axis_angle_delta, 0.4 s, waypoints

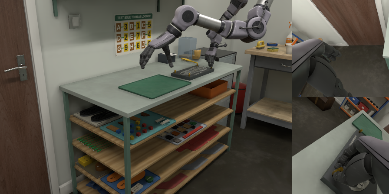R 72 -513 903, 0 3 -100, 58 81 3, 4, tips 15 38 125, 21 58 125, 5 54 125, -12 41 59, -27 39 53. L 593 424 1133, 0 0 -100, -100 0 0, 96, tips 15 12 123, 26 -105 124, 5 -106 125, -16 -106 122, -40 -102 103. Base. Camera 698 1483 1389, -5 -94 -35, -100 5 1

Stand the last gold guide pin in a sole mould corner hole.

right position: 0.1 -0.2 0.1; gripper: 0.0; thumb: 0.0 0.6 -0.2; index: 0.0 -0.5 -0.1; middle: 0.0 -0.2 -0.1; ring: 0.0 0.0 0.1; little: 0.0 0.0 0.0
left position: 0.0 0.0 0.0; thumb: 0.0 0.0 0.0
base: 0.0 0.0 0.0
